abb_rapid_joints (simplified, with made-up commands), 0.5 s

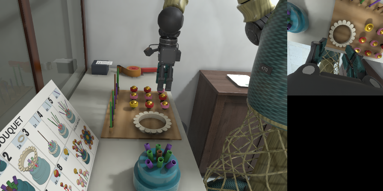R joints 146 13 28 128 -48 -36 69, 557 -81 1020, 0 0 -100, -16 -99 0, 58. Torso joints 675. Base. Camera 778 611 1324, -18 -87 -45, -98 17 6
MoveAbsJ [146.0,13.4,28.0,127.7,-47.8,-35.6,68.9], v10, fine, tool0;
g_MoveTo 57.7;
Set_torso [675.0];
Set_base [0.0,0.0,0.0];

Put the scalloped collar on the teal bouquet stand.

MoveAbsJ [139.3,13.9,15.7,128.9,-60.3,-24.2,69.6], v300, fine, tool0;
g_MoveTo 43.8;
Set_torso [677.3];
